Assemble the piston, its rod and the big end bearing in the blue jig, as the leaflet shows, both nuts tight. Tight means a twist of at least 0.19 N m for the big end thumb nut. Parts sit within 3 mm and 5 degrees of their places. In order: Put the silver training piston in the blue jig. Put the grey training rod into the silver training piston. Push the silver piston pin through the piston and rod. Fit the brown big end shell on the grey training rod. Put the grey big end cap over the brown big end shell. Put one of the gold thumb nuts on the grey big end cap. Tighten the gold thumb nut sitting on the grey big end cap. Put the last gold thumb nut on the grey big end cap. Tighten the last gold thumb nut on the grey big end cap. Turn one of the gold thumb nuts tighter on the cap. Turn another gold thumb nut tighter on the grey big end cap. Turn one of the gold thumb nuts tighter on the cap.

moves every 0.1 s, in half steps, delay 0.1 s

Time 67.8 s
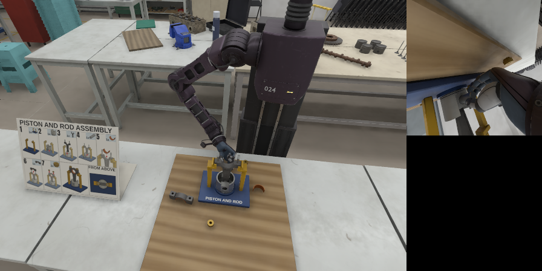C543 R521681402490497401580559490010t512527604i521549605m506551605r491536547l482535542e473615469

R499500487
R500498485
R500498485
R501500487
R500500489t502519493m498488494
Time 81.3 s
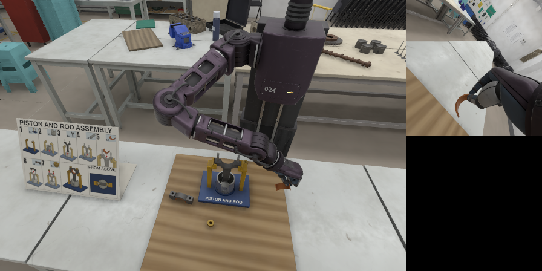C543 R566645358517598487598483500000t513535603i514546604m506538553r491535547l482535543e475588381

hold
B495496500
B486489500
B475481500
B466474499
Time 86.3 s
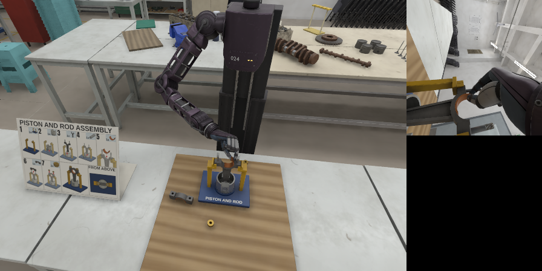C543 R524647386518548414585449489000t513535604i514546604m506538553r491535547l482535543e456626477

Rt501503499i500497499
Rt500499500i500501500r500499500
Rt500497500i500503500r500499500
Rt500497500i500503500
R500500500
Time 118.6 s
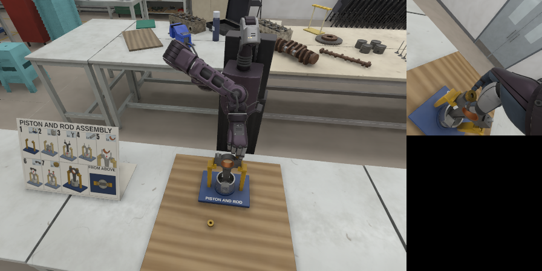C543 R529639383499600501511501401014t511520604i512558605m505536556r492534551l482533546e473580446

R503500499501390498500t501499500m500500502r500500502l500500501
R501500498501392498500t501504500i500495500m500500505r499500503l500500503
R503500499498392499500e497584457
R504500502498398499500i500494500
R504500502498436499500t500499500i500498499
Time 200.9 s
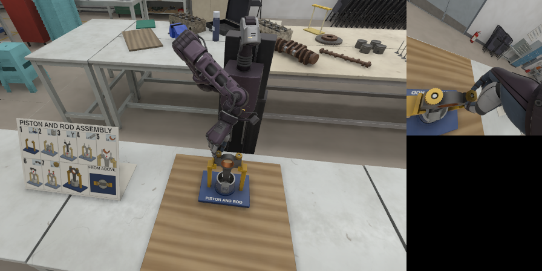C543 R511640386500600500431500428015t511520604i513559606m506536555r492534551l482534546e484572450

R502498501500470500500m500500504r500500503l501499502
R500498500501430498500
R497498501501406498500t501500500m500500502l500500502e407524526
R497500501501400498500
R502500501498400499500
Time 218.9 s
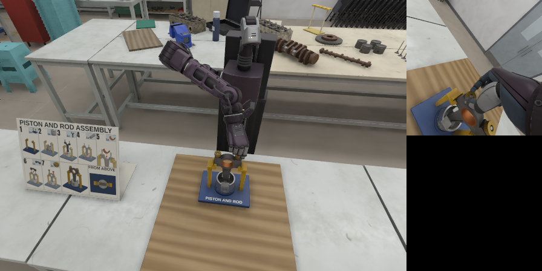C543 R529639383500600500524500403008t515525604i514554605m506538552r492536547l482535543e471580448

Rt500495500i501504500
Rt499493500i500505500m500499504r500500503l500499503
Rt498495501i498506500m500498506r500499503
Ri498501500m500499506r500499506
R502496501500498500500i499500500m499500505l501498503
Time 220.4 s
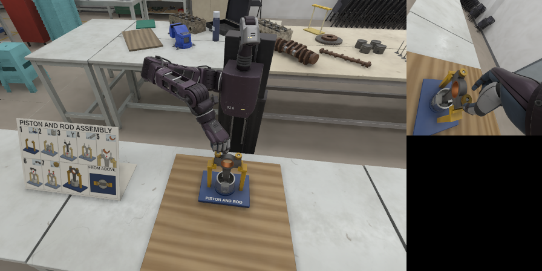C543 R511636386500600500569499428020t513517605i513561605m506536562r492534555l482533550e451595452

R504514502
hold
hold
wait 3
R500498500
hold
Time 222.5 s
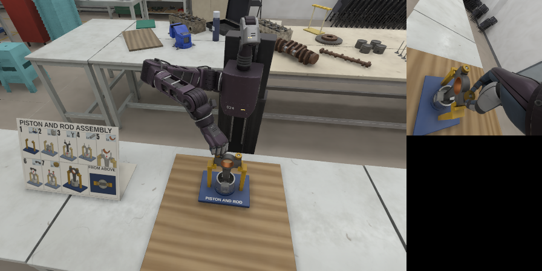C543 R511639386499600500570501429008t512524604i514554605m506536560r492534554l482533549e450597451

R502498501500516500500t505533484i505467482m500500497r500500498l501500498
R502498501500520500500r500500498
R500498500500520500500t507533484m500500497r500500498l500500498
R500498500500522500500
R498498499499520502500t509533483m500500497r500500498l500500498e509476509
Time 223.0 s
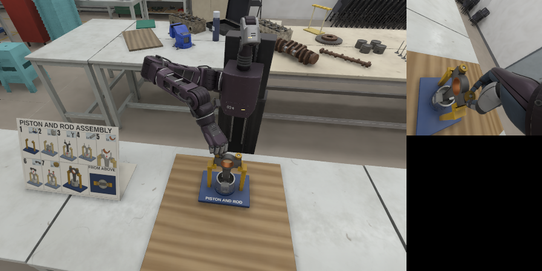C543 R510639386500600500557500418007t510525604i514554605m506536555r492533551l483533546e451593453

R502498501499512502500t508530486i505470485r500500498
Rt507525490i504474489m500501498r500500498l500501498
Rt508528487i505471486r499501498
Rt508531485i506469484m500501499
Rt509533483i507467482l500501499
Rr500501499
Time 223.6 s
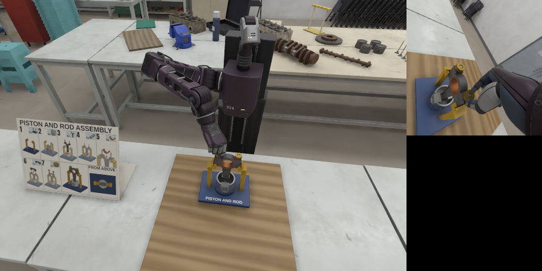C543 R510639386499600500553500415008t511525604i513554605m506537553r492534548l482534543e452591454

R504498502500504500500
R503498503500510500500r500501500l500501500
R503498503500512500500
R505498504500512500500
R503498503500508500500
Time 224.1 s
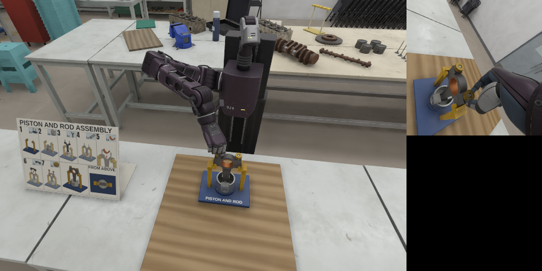C543 R510639386500600500548500413008t510525604i513554605m506538552r492535547l482535543e453590454

hold
R504498502
hold
hold
R503498503500506500500
R503498503500510500500t512533483i507468483r500501499
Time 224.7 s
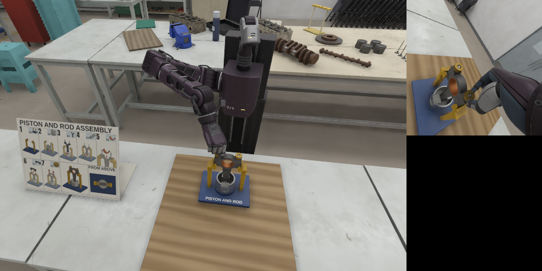C543 R510639386500600500546500411008t510525604i513554605m506538552r492535547l482535543e453589454

R505498504499512502500
R505498504499512502500
R504498502502508501500
R504498502502504501500
hold
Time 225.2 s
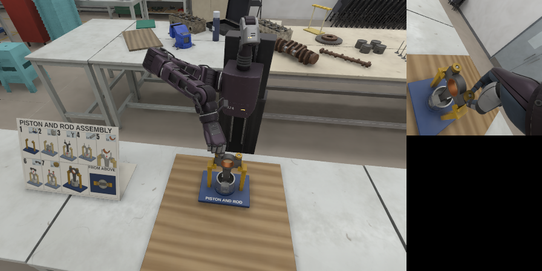C543 R510639386500600500538500408008t510525604i513554605m506538552r492536547l482535543e454587455

hold
R503498503500508500500
R503498503500514500500
hold
Rt513533482
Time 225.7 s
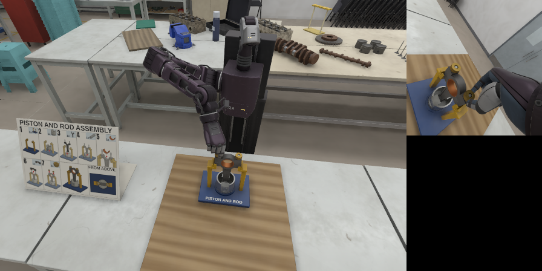C543 R510639386500600500533500406008t509525604i513554605m506538552r492536547l482535543e455586455

hold
R504498502500502500500
R504498502500504500500
R504498502500506500500
R504498502499508502500
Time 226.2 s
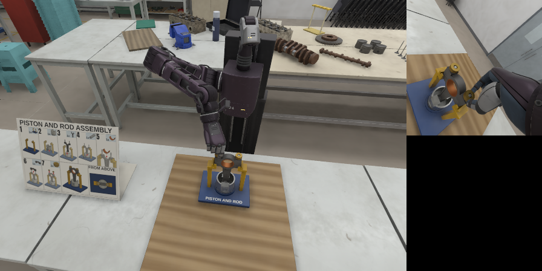C543 R510639386500600500532500405008t510525604i513554605m506538552r492536547l482535543e455586455

R504498502499502502500t514533483i507469484
R503498503500494500500t512526489i505475489e498500504
R503498503500492500500t504509498i501491498
R504498502500494500500t499499500i500501500
Rt499497500i500503500
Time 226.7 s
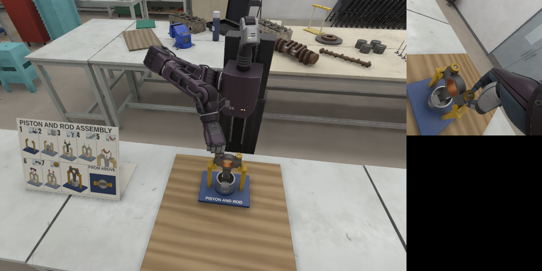C543 R510639386499600500533500406009t510525604i513554605m506538552r492536547l482535543e456586455

Rt500496500i500504500
Rt502493500i500506500m500499504r500499504l500498502
Rt503495500m500500505r500499503l500499502
Ri500501500m500500506r500498506l500498505
R504500502500490500500t502501501i500498500m500500505r500500503l500500503
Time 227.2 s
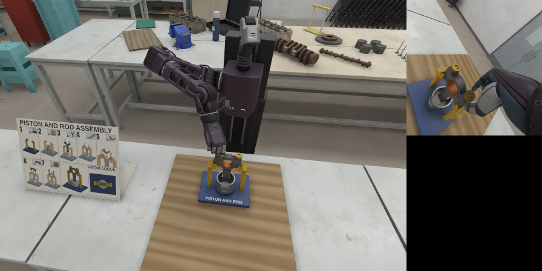C543 R511639386500600500534500406019t511518604i512561605m506537556r492535549l482534544e455586455

R504500502500460500500i500498500m500500504r500500503
R504500502500430500500r500500502l501500501
R502502501500416500500t500501500
R503500499500420500500m500500501r500500502l500500501
R503500499500450500500l500500501
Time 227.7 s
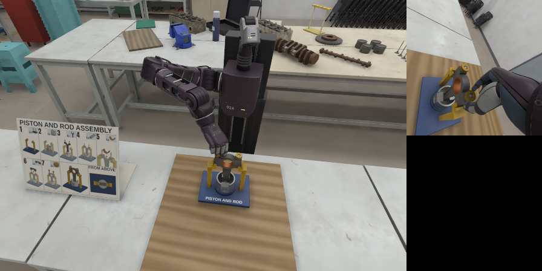C543 R511639386500600500571500429017t513519605i513560605m506537561r492534554l482533548e450597451

Rr500500501l500500501e501508494
R503498503500498500500l500500501
hold
R502500501
hold
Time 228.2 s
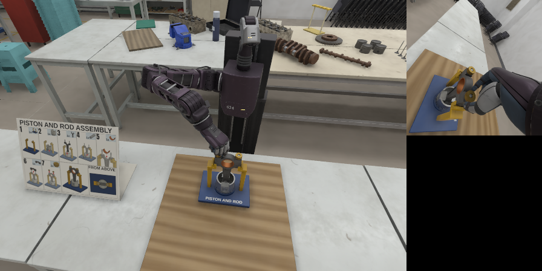C543 R511639386500600500584500446017t512519605i513560605m506537562r492534555l482533549e450601449

hold
Rl501499501
Rt500502500i500498500
Rt500506500i500494500
hold
Rt500505500i500494500
Rt500502499i500497499
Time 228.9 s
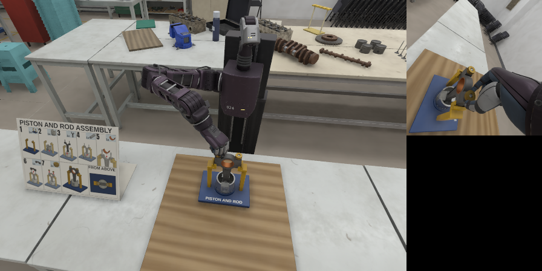C543 R511639386500600500584500446011t513523605i512556606m506537562r492534555l482532550e450601449

Rt502516495i503483495m500500499r500500499l500501499
Rt503528488i505471487m500500497r500500497l500500498
Rt504535482i507465481
R504498502m500500497l501500498
R504498502499504502500t503534483i506465481m500500497r500500498l501500498
R504498500499512502500r500500498
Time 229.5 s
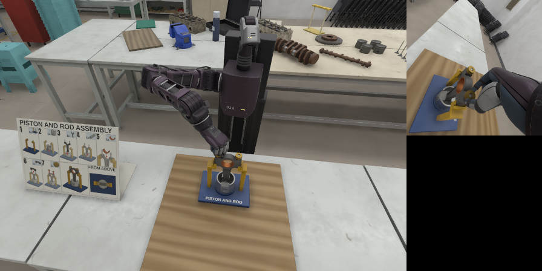C543 R511639386500600500584500445008t514525604i513555605m506537558r492534552l483533547e450601449

R503498499500518500500m500500497r500500498l500500498
R502498501498520499500
R500500500498522499500m500500498r500500498l500500498
R501498498500520500500m500500498r500500498
R501498498500514500500
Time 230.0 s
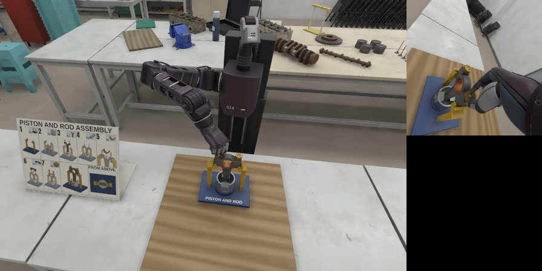C543 R511639386500600500574499432008t510525604i513554605m506537554r492534550l482533545e450599451

R503500499500508500500
Rt508534482i506466481m500501499r500501499l500501499
hold
hold
R501498498499504502500e505488504
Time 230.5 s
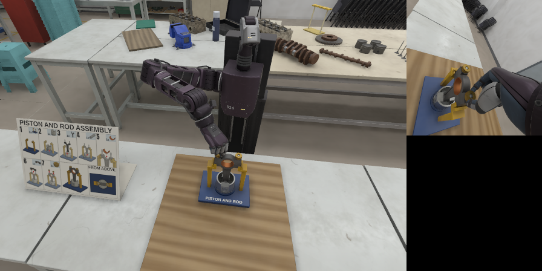C543 R511639386500600500570500429008t510525604i514554605m506538553r492535548l482534544e450597451

R500498500499512502500t509534482r499501499l500501499
R502498501500516500500
R500498500500518500500
R500498500500518500500
R503498499500518500500t511534482
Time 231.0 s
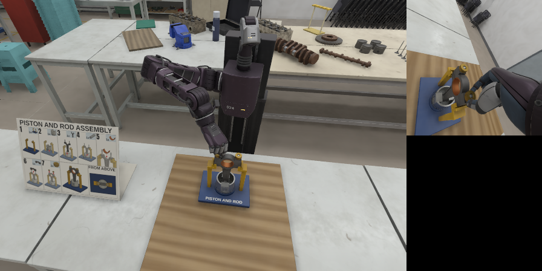C543 R511639386500600500561500421008t509525604i514554605m506538553r491536547l482535543e451594453

R501498498500514500500
hold
Rt514535482i506467482
R500498500
hold
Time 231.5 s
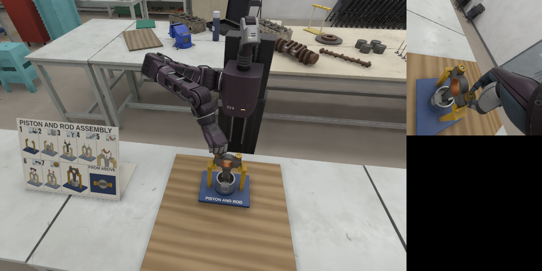C543 R511639386500600500555499417008t508525604i514553605m506538553r491536547l482535543e452592454

hold
hold
hold
Rt515535481i506468482
hold
hold
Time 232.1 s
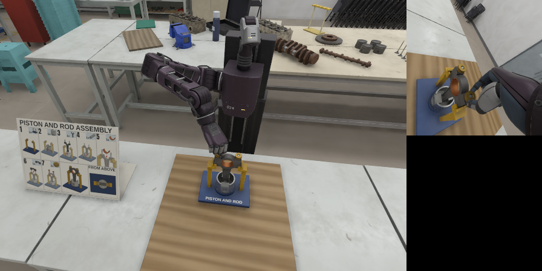C543 R511639386500600500555499417008t509525604i514553605m506538553r491536547l482535543e452592454

hold
hold
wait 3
Rt514536481i506468483
hold
hold
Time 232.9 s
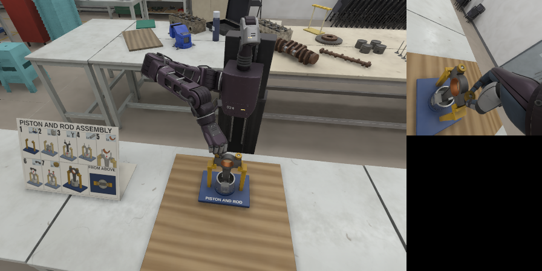C543 R511639386500600500556499417009t511525604i514553605m506538553r491536547l482535543e452592454

R501498498500508500500
R501498498500514500500
R500498500
hold
Rt514536480
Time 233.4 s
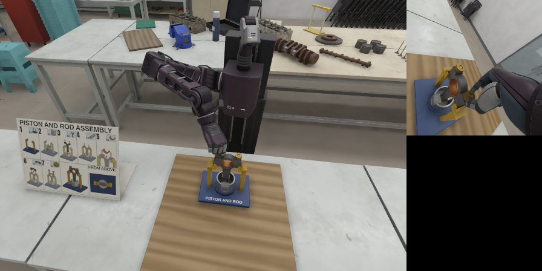C543 R511639386500600500551499414009t511524604i514553605m506538553r491536547l482535543e452591454

hold
hold
R512498503501494503500t508535481i507470484
R519498506501486503500t503525489i504479490
R521498507500484500500t500508498i501493498
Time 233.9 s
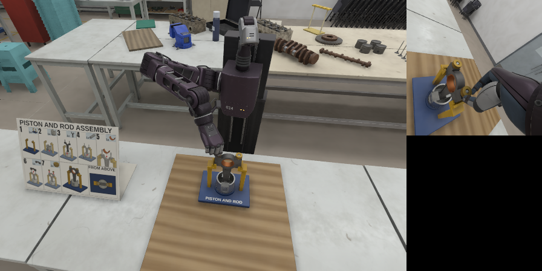C543 R508639385499600500553500415004t521527603i513550604m506538553r491536547l482535543e452592454

R521498507501488498500t499498500i500501500
Rt499497500i500503500
R516500507500496500500t500496499i500504499
Rt498495500i500507500m500499504r500500501l500500502
Rt495495500i500507500m500499505r500499505l500499503
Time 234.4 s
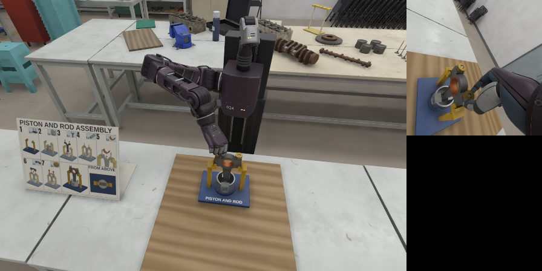C543 R511639385500600500559500419013t518521604i513555605m506538553r491536547l482535543e452593453

Rt495497501i500504501m499500505r500500504l500498505
Rm499500505r500499503l500499503
Rm500500504r500500502l500500502
R501500503t499501500m500499503l501500501
Rm500500502r500500502l501500501
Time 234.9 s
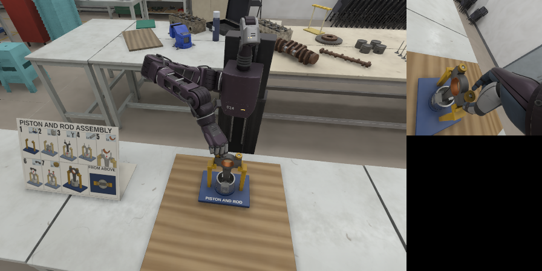C543 R511639386500600500559500419019t514517605i513561606m505537560r491535552l481533548e451593453

Rl501500501
Rm500500501r500500502l500500501
Rl500500501
R509488500t500499500i500501500l500500501
R518470499r500499501e516482498
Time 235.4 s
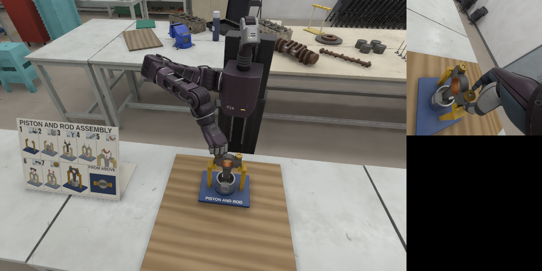C543 R511639386500600500559500419018t513518605i513561606m505537562r491535555l482533549e451593453

R537470497e528474491
R562482493
R575496490
R566500490
R549506493
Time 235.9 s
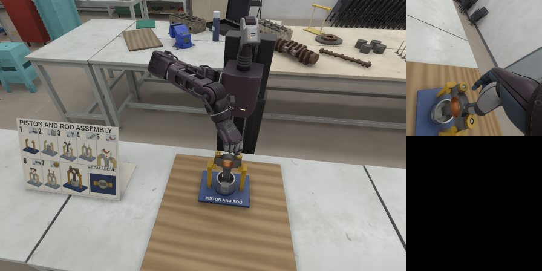C543 R525635384499600500559500419020t513517605i513562606m505537562r492534556l482533550e462588447

R528512497
R513518499501500498500
R505520502
R504516502
hold
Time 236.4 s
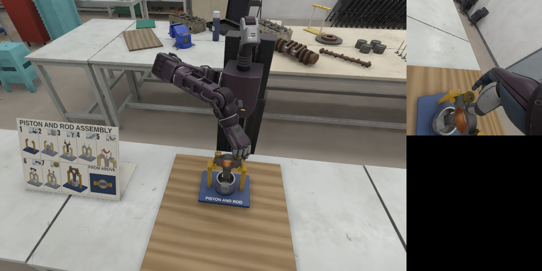C543 R529639383500600500559500419020t513517605i513562606m505537562r492534556l482533550e464589445

hold
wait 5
R502500501499500502500
Rt500506500i500494500
hold
R501498503i500493500
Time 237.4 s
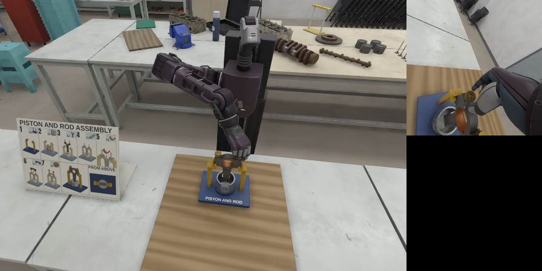C543 R529639383500600500559500419016t513520605i513559606m505537562r492534556l482533550e464589445

Rt500505500i500493500e503492503
Ri500497500
Rt499501500i500496499
Rt501514495i503483494m500500499r500500499l500500499
Rt503527489i505471487m500500497r500500497l500500498
R502500501500502500500t504535482i507464479l501500498
R502498501500508500500t504534483i507465480m500500497l501501498
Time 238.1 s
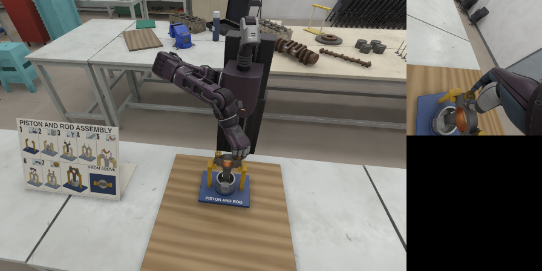C543 R529639383500600500559500419009t513524604i513554606m505537561r492534554l482533549e464588445

R502498501500516500500i507464480m500500497r500500498l501501498
R502498501500520500500i507465480r500500498
R502498501499520502500m500500497r500500498l500500498
R500498500499520502500
R500498500500520500500m500500498r500500498l500500498
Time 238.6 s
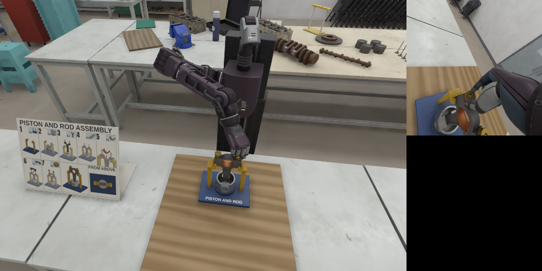C543 R529639383500600500548500412008t511525604i513554605m505537557r492534551l482534546e467584446

R500498500500512500500t508534483m500500498r500500498
hold
hold
R500500500500506500500t509534482m500501499r500501499l500501499
R500500500500510500500
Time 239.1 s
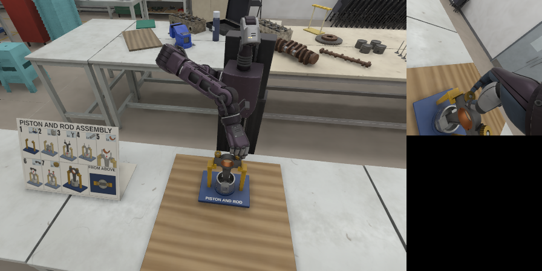C543 R529639383500600500539500408008t510525604i514553605m505537554r492534549l482534544e469582447

R500498500500512500500
R498498499499512502500
Rt511534482i506466481r500501499
hold
hold
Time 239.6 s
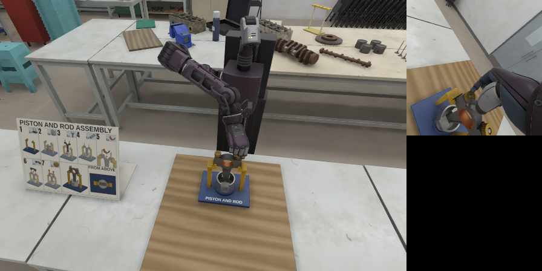C543 R529639383499600500531500405008t509525604i514553605m505538553r492535548l482535543e471580448

hold
hold
Rt512535482i506466481r500501499
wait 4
Rt513535482
hold
hold
R499498502500508500500
R499498502500514500500e515486507
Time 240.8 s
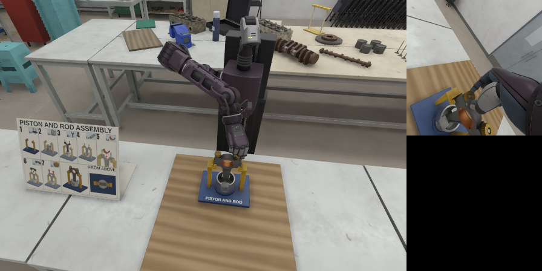C543 R528639383499600500532500405009t511524604i514553605m505538553r492536547l482535543e470580448

R499498502500512500500
hold
hold
R500498500500504500500
R500498500500506500500t513535481i507467482
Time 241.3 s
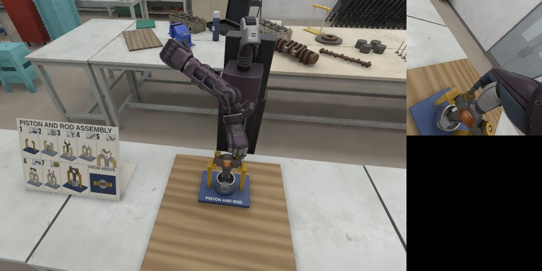C543 R528639383500600499525500403009t511524604i514553605m505538553r492536547l482535543e472578449

R501498503500502500500
R502498501500494500500t510528489i504474488
R504498502502492501500t504510497i502490497
R504498502502494501500t499499500i501501500
R504500502500496500500t500497500i501503500
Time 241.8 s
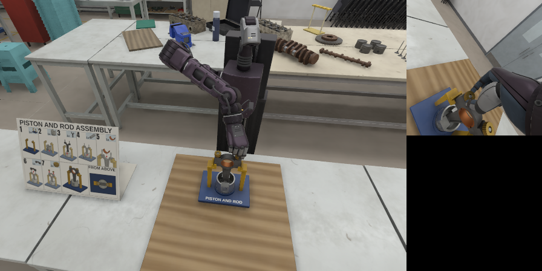C543 R529639383499600500528500404010t512523604i514554606m505538553r492536547l482535543e472579448

Rt500495500i500505500
Rt501494500i499507500m500499504r500499503l500499501
R504498502t501496500i499505500m500499506l500498504
Rt501499500i499502500m500499506r500498506l500499503
Rm500500505r500499503
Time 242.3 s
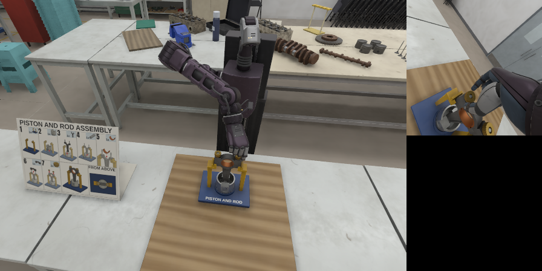C543 R529639383500600500529500404019t512517604i513561606m505537557r492535549l482534544e472579448

Rl500500501
R504500502i500499500m500500502r500500502l500500501
Rl500500501
Rl500500501
Rm500500501r500500502l501499503
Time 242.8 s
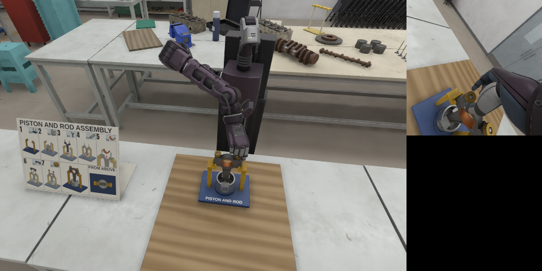C543 R529639383500600500529500404018t512518604i513561606m506536562r492534554l481533547e472579448

hold
Rt501499500i500502500
hold
R502490501t500499500
R502474501
R502470501
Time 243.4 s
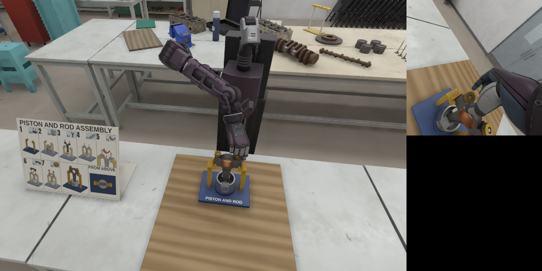C543 R529638383500600500529500404020t513517604i513562606m506536563r492534555l482532550e472579448

hold
R502496501
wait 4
R502500501
hold
hold
R503500499
R503500497 B498499500
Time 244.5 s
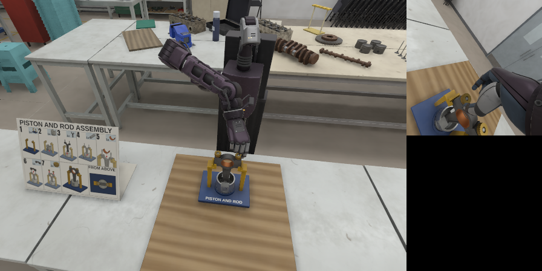C543 R529634383500600500529500404020t513517604i513562606m506536563r492534555l482532550e471579449

R505500494 B496497500
R507498490 B495496500
R507498485 B494495500
R509500480 B492494500
R510500478 B490493500
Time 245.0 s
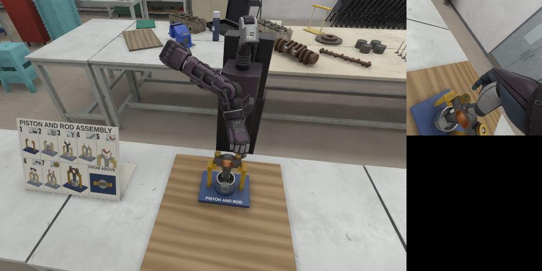C543 R529635383500600500529500404020t513517604i513562606m506536563r492534555l482532550e472580450

R510498478e519502487 B489492501
R511498476e520504485 B489491501
R512498473 B488491500
R513500471 B487491500
R512500473 B487491500
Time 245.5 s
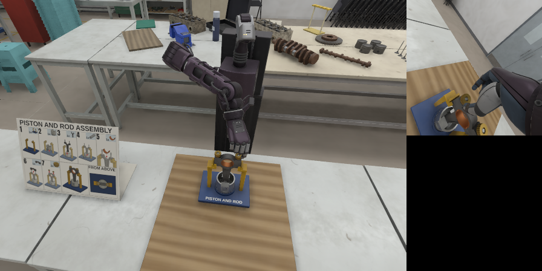C543 R529635383500600500529500404020t512517604i513562606m506536563r492534555l482532550e474582452

R512500473 B488491500
R510500472 B488491500
R512500473 B488491501
R511500476 B489492501
R511498481 B491493500
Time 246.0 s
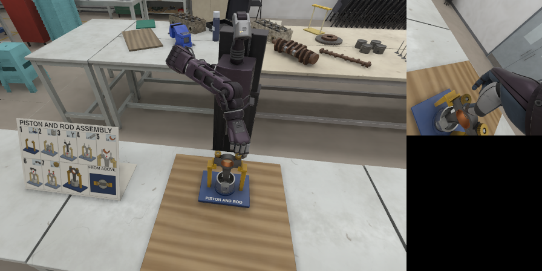C543 R529635383500600500529500404020t512517604i513562606m506536563r492534555l482532550e476586455

R510500483 B492494500
R507500484 B493495500
R505498489 B495496500
R505500494 B497498500
hold
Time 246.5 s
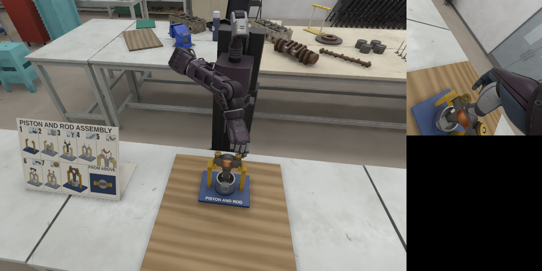C543 R529634384500600500529500404020t512517604i513562606m506536563r492534555l482532550e478588457

hold
hold
hold
R500494511493488506500t500502500i500497500
R499490522485474509500t500505500i500494500
